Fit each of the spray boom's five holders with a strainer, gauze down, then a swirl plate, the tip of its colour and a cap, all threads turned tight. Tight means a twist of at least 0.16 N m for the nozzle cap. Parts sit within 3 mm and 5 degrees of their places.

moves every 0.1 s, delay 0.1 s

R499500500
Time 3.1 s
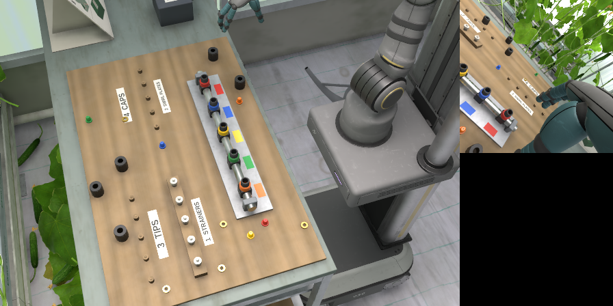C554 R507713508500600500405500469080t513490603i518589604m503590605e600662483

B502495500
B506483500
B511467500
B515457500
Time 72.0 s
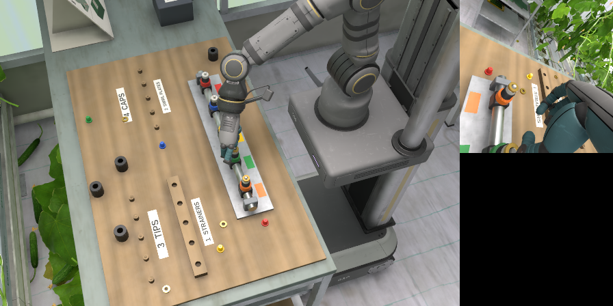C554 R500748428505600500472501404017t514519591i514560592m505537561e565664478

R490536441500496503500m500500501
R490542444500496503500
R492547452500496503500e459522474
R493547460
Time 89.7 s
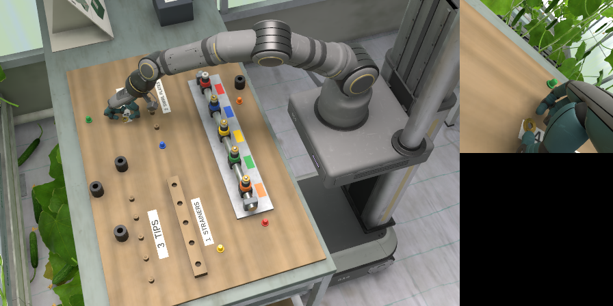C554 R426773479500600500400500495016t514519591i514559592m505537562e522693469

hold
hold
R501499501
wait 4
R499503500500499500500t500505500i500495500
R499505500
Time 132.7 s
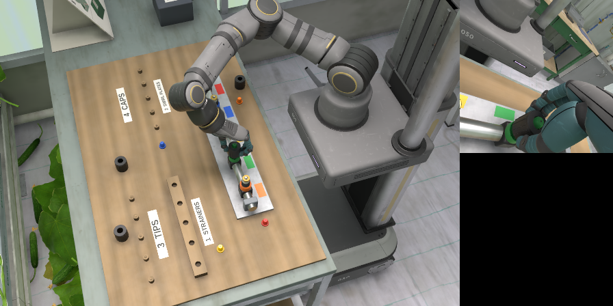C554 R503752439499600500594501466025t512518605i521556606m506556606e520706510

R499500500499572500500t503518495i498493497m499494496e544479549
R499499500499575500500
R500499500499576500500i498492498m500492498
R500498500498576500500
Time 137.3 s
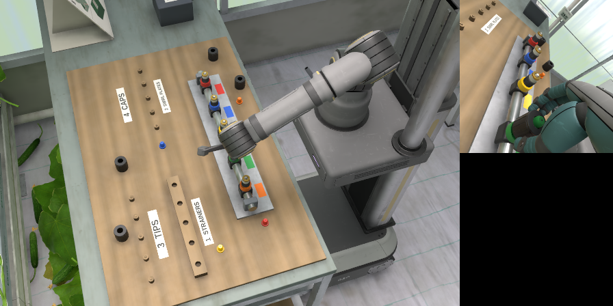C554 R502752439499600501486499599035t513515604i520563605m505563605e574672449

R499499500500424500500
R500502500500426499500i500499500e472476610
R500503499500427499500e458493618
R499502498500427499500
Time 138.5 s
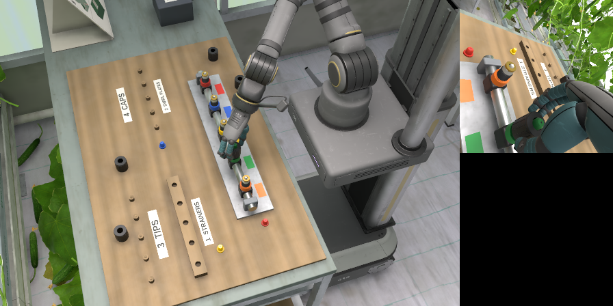C554 R502752439500600501455500411035t513515604i520563605m505563605e545700534

R501501500500422500500e444569485
R501500500500422500500
R500500500500422500500
R500500500501422500500e453518446
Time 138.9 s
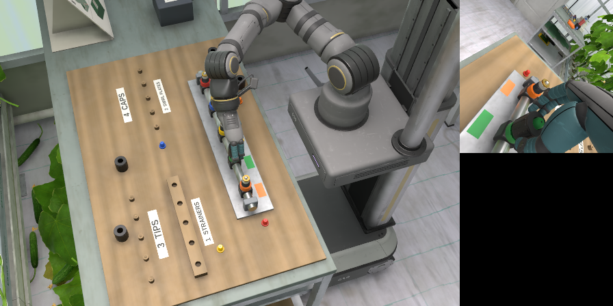C554 R503752439499600500541500409035t513515604i520563605m505563605e527719526

R500500500501422500500
R500499500501427500500e470487443
R500499500501438500500e482471452
R499498500501455501500e492466465
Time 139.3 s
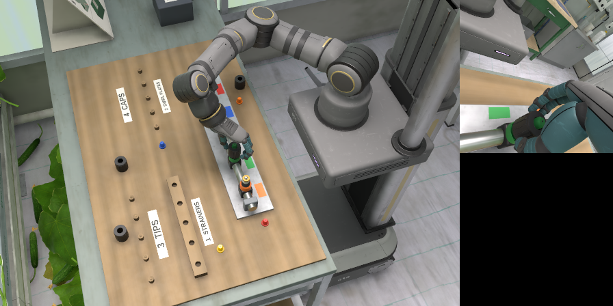C554 R503753439500600500596500472035t513515604i520563605m505563605e516717508

R499498500501474501500
hold
hold
hold
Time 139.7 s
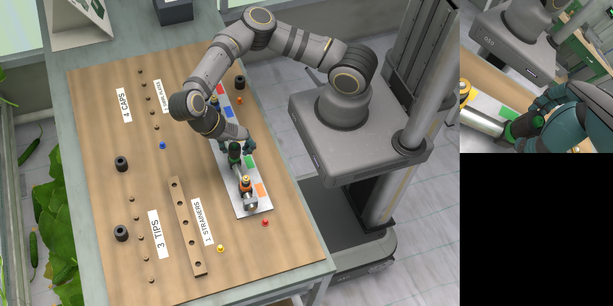C554 R503752439499600501600501504035t513515604i520563605m505563605e515712502

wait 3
R500500501
R500501501
hold
hold
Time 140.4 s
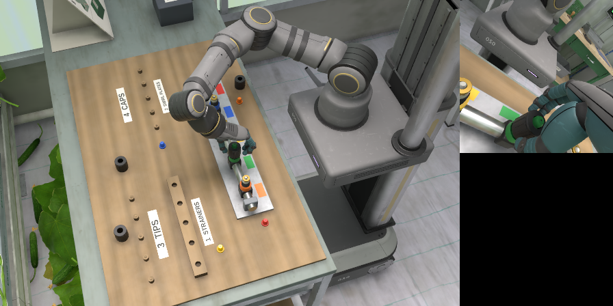C554 R503753439499600501600501503035t513515604i520563605m505563605e515712503

hold
Rt500502500i500497500m500498500e501496500
R500499500500502500500t500504500i500495500m500495500
R500499500500506500500t500504500i500495500e505488503
R500499500499511500500t500504500i500495500m500495500
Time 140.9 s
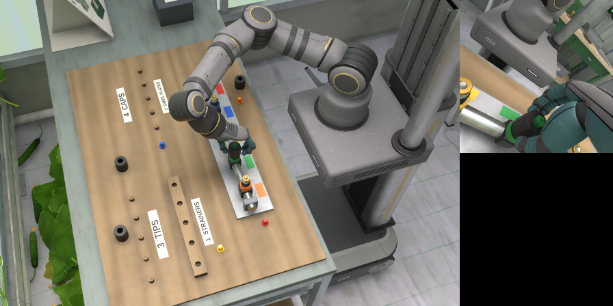C554 R503753439499600501600501501029t513518604i520559605m505560605e516711503

R500500500499523500500t500503500i500495500m500495500
R500500500500537500500t500498500i500494500m500495500
R500500500500553500500i500499500m500495500
R499500500500565500500t501501500i499498499m500499500
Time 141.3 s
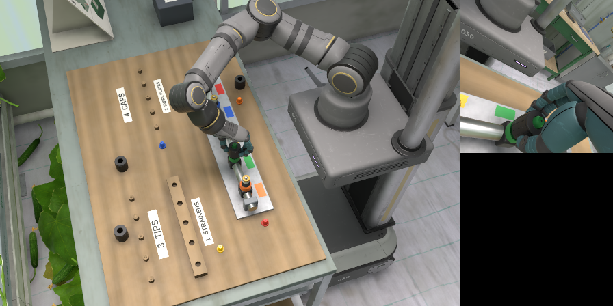C554 R503753439499600501590501457026t512516604i520556606m505555606e520707510

R498500500499572500500t501508499i499496499m500498499
R498499501499575499500t501514498i499493498m500495498e550472544
R499499500499575499500t501516497i499491498m499492497
R499499500499575500500
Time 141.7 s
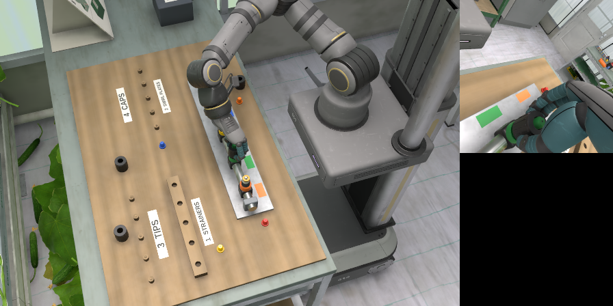C554 R503753439500600502538501407023t512519604i520555606m505556606e535698525

R499499500499575500500i498491497m499491496
R499498500499575500500t503515496
R499498500499570500500
R499499501499564500500m500492497e568439425
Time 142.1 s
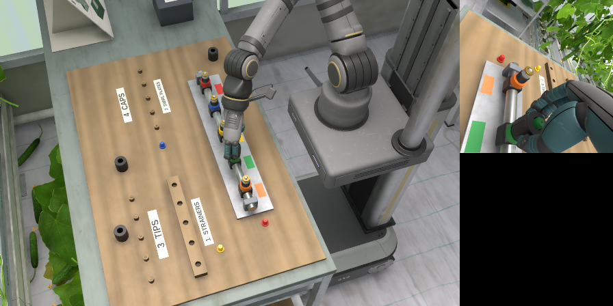C554 R502753439501600501454501411022t512519604i520555605m504555605e558675518

R500500500499558500500e556458426
R501501500499553499500e541476438
R501501500500550499500
R501500500500551499500
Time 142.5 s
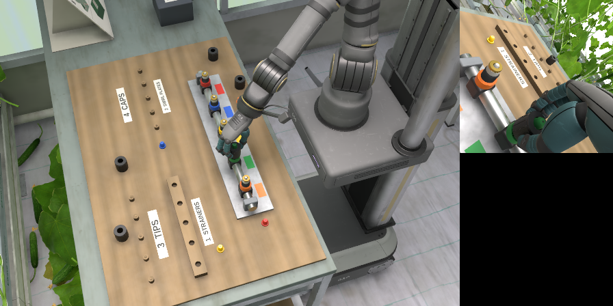C554 R502753439502600500410501456022t511520604i520555605m504555605e574664496

R500500500500558500500
R500499500500567501500e482497466
R500500501500573501500
R500500501501576501500e494504429
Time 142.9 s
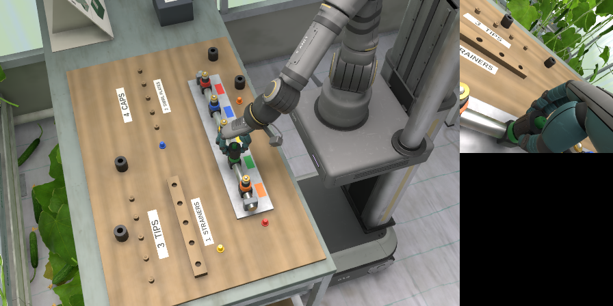C554 R502753439502600498403502525022t511521604i520555605m504555605e571662485

R500499501501576501500
R501497500501576501500
R501498499500576501500
R501499499500576500500e487533431
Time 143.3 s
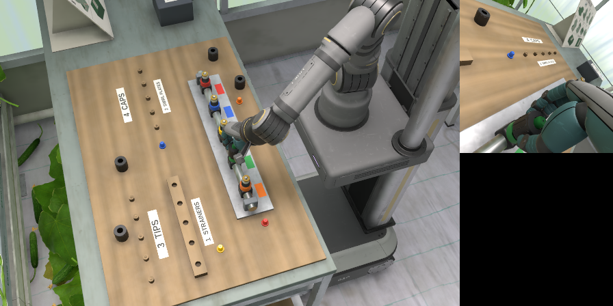C554 R502753440499600499458501591022t512519604i520555605m504554605e572668457

R501499498500575499500
R501499499500571499500
R500499498499562499500
R500499498499548499500
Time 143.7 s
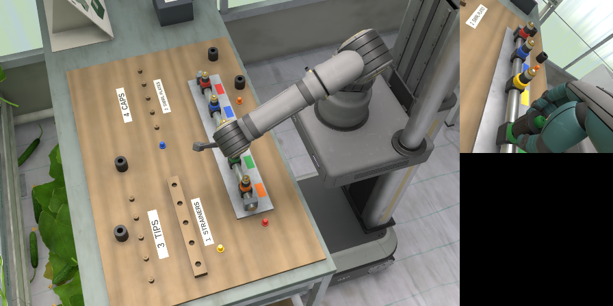C554 R503753440499600500538501592022t512520604i520555605m504555605e564679441

R500499499499529499500t501513497i499491498m501494498
Rt501514497m501493498
R500499499500504500500m500492497
Ri498490497
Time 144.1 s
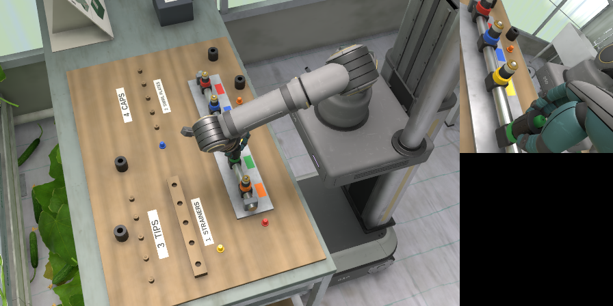C554 R503753439499600500561501579022t512520604i521555606m505555605e560682439

hold
R499500500500500500500
hold
hold
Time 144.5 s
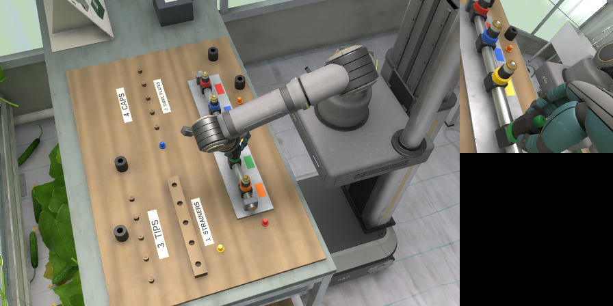C554 R503753439499600500562500578022t512520604i520555606m505555605e560683439

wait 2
R500499500499498500500t501507499i499495499m500496499
R500499499499497500500t501500500i500499500m500499500
R500499499499495500500t500499500i500501500m500501500
R499499499499492500500t500499500i500502500m500502500
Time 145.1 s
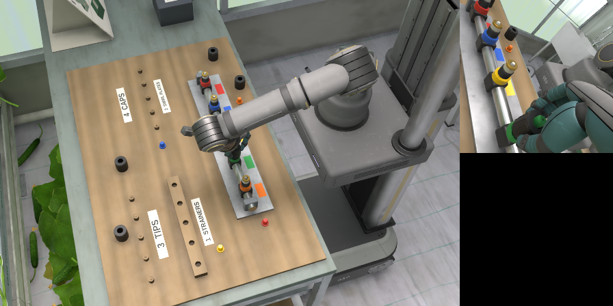C554 R503753439499600500561501579025t513519604i521556606m505556606e561682439

R499499500499483500500t500498500i500502500m500502500
R499499500500471500500t500497500i500502500m500503500
R499499501500453500500t500496500i499506499m500507500e525481515
R499499501500438500500t500498500i499506499m500507499
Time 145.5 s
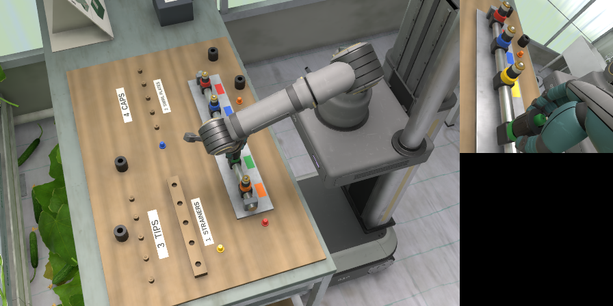C554 R503753439499600499536501593031t512516604i521560606m505560606e565680440

R499498501500428500500i499504499m500504499e532466541
R499498501501424500500i500501500m501501500
R499499501501423501500e515464571
R499500501501423500500m500499500
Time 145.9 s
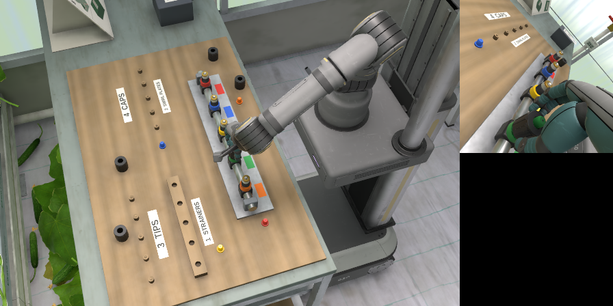C554 R502752440500600500445500583036t512515604i520564605m506564605e574668456

R500501500500423500500m500499500e476478607
R499502499500423500500
R499502498499423500500e466511614
R499500498499423501500
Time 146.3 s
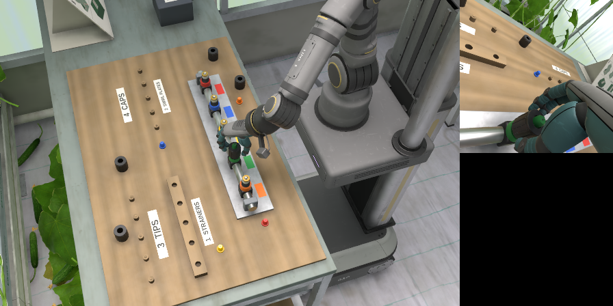C554 R503753439501600500402501520035t512515604i520564605m505563605e565664492

R499498499499425501500
R499498500499428501500
R499498501499430501500
R498499501499430501500
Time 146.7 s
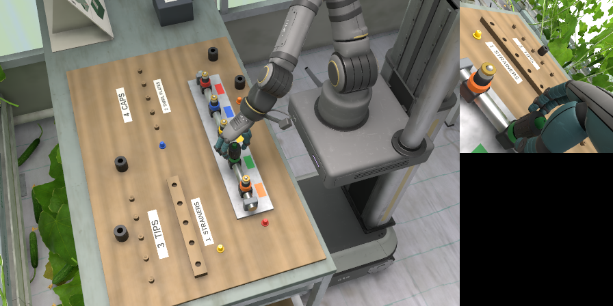C554 R503753439501600500420501440035t512515604i520564605m505563605e556679522

R499500500500428501500
R499501500500426501500
R500502499500424500500
R500501499499422500500e444564480
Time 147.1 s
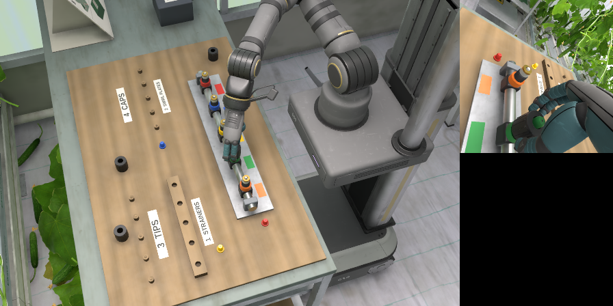C554 R502753439500600500490500400035t512515604i520564605m505563605e539708534

R501501499499422500500
R501500500499422500500e450530454
R500500500500422501500
R500499500500422501500
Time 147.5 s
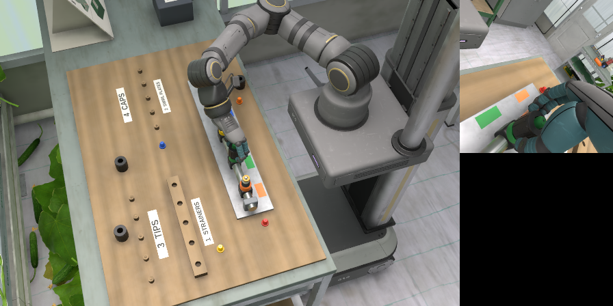C554 R503753439501600499572499430035t512515604i520564605m505563605e522721521

R499499500500429501500e472482444
R500498500500440501500e484469454
R499498501501459501500e493468468
R500498501501477501500
